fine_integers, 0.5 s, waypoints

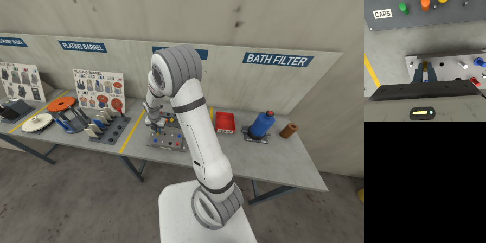R 499 199 60, 0 0 -100, -36 -93 0, 11. Camera 1 135 693, 66 -13 -75, -19 -98 0
49918,19935,5996,30863,-5828,-18,1069

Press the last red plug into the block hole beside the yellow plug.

49956,19951,6438,30865,-5829,-16,2569
